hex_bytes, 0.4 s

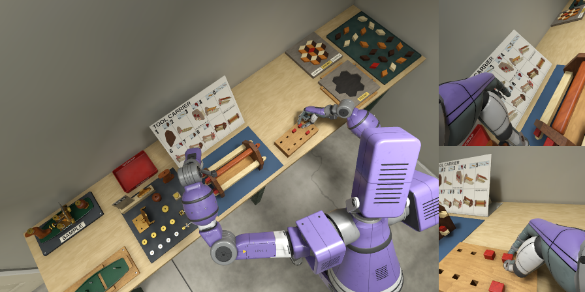R 318 1302 615, -48 79 -39, -64 0 77, 1, tips 16 35 124, 16 58 125, 6 44 69, -10 40 60. L -167 1106 358, 0 100 0, 12 0 -99, 60, tips 15 4 124, 15 -98 125, 6 -43 74, -10 -40 66. Base. Camera 1349, -7 93 36, 100 8 0

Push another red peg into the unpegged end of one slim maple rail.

84E80279D800800800FFF8008008008008008008018037DE80080E7DC800800800800800800615800800800800800800800800800800800800800800800
